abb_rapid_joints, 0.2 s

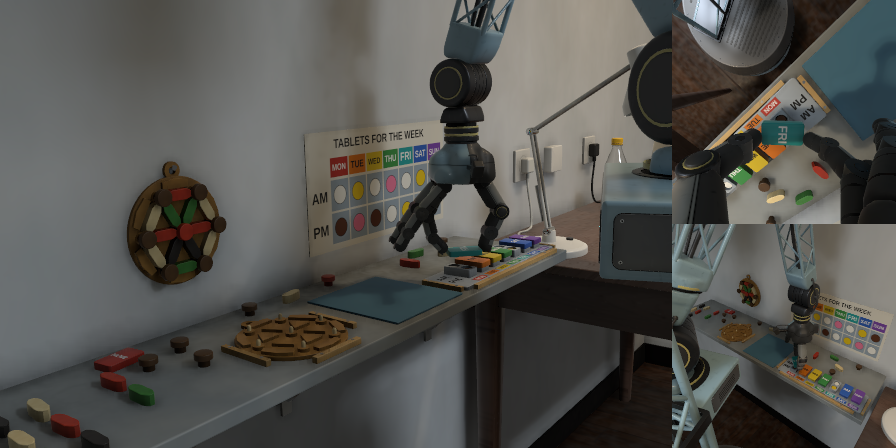R joints 48 24 14 138 -16 20 -45, 407 -244 70, -1 1 -100, 91 42 0, 54, tips 0 -42 176, 30 116 164, 0 36 178, -30 116 164. Torso joints 489. Camera 172 947 340, 37 -91 -19, -93 -36 -4
MoveAbsJ [47.8,24.2,13.8,137.8,-16.0,19.9,-44.6], vmax, fine, tool0;
g_MoveTo 54.5;
Set_thumb [0.0,-41.8,175.8];
Set_index [30.3,115.7,164.1];
Set_middle [0.0,36.0,178.0];
Set_ring [-30.3,115.7,164.3];
Set_torso [489.2];

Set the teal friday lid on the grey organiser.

MoveAbsJ [50.5,24.9,10.6,135.6,-13.1,20.8,-41.3], vmax, fine, tool0;
g_MoveTo 39.7;
Set_thumb [0.0,-39.8,175.7];
Set_index [30.3,116.3,164.0];
Set_middle [0.0,32.6,177.3];
Set_ring [-30.3,116.4,163.8];
